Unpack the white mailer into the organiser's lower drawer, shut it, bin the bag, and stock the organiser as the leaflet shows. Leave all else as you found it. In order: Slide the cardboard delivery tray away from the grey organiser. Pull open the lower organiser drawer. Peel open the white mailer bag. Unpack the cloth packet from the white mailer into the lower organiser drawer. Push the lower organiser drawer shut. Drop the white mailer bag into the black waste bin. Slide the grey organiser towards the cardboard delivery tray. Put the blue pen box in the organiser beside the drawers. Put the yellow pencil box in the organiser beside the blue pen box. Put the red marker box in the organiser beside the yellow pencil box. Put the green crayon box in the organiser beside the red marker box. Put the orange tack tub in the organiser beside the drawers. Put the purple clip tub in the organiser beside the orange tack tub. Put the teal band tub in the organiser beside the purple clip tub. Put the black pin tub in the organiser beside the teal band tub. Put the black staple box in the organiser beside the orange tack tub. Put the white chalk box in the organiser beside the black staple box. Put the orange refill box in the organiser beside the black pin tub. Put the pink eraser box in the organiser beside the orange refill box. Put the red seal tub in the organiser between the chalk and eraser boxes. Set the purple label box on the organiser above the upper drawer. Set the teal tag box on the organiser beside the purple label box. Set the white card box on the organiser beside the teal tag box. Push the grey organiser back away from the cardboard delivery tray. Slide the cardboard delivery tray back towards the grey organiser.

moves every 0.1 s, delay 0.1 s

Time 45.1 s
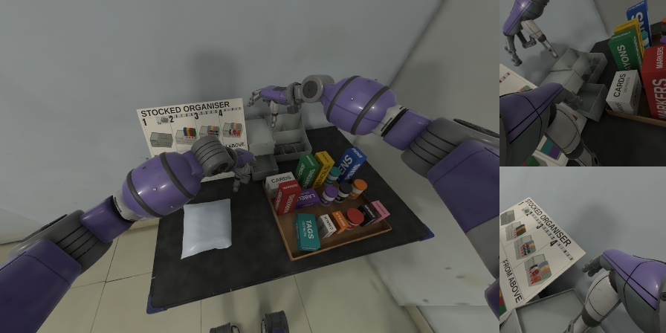C550 R509585387473593525432463563096t515488623i524606624m506606626r490540566e583549301 L494612335502600503454503411096t515513623i524394624m507394626r490460566e421577269 E489550

Le529528482
Le532525482
L501500500e536523482
Le534518484
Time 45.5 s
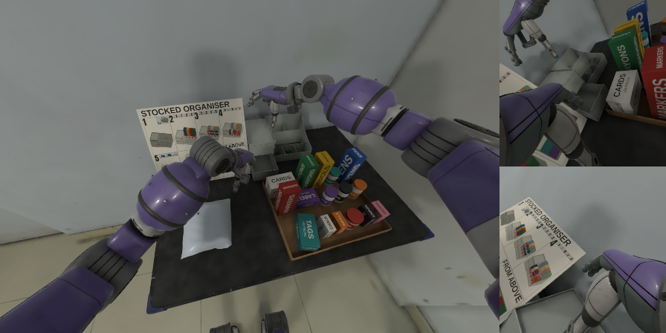C550 R509585387473593525432463563096t515488623i524606624m506606626r490540566e583549301 L494612335502600503454503411096t515513623i524394624m507394626r490460566e433589261 E489550

L500501500
Le507503497
hold
hold
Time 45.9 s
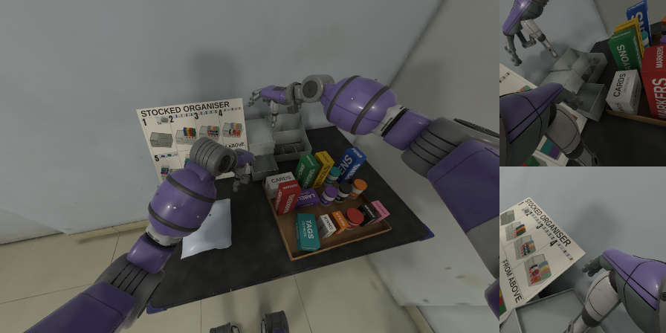C550 R509585387473593525432463563096t515488623i524606624m506606626r490540566e583549301 L494612335502600503454503411096t515513623i524394624m507394626r490460566e443594256 E489550

hold
hold
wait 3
R494504487499499499500t500508501i500493501m500497499 L485499492502503498500t500492502i500507502m500503500e479501491
R486509474498499497500t500514501i500488501m500492499 L470498484504507496500t500487502i500513502m500508500e461503479
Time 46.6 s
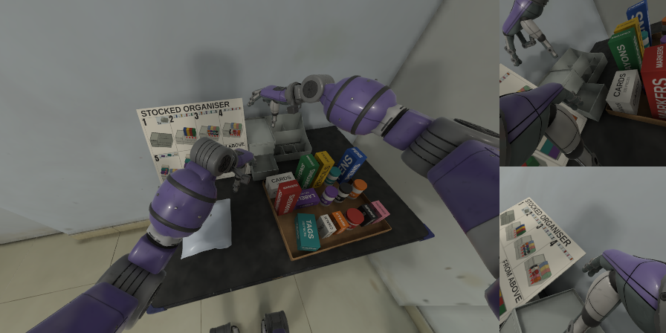C550 R509585387473593525432463563096t515488623i524606624m506606626r490540566e583549301 L494612335502600503454504411096t515513623i524394624m507394626r490460566e443594256 E489550

R480512464497499496500t500516501i500485501m500489500 L458499477506510495500t500484501i500515501m500511500
R477515458496499496500t500514500i500488500m500487500 L451499473507512494500t500488500i500511500m500511500
R476516456496500496500t500514500i500488500m500487500 L448498472508512494500t500491500i500509500m500511500
R476515457496500496500t500512500i500488500m500488500 L449498473508512494500t500489500i500511500m500512500
